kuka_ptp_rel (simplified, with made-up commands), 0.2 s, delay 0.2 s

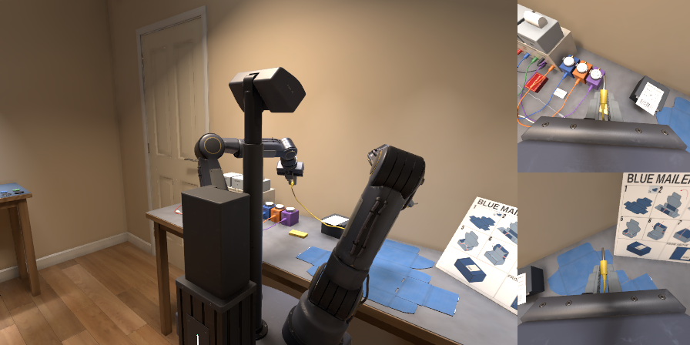R joints -13 4 7 96 -52 61 55, 507 -255 260, 61 -27 -75, -40 -92 0, 12. L joints -10 6 15 95 -54 62 59, 512 227 259, 61 25 -75, 38 -92 0, 12. Torso joints 370. Base. Camera -585 -477 560, 76 62 -20, 64 -77 1

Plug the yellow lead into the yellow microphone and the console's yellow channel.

R: PTP_REL {A1 -0.26, A2 -1.29, A3 0.29, A4 1.54, A5 1.44, A6 -0.10, A7 -1.15}
R: GRIP(0.0)
L: PTP_REL {A1 0.18, A2 -1.88, A3 -0.21, A4 1.71, A5 2.23, A6 -0.91, A7 -2.69}
L: GRIP(0.5)
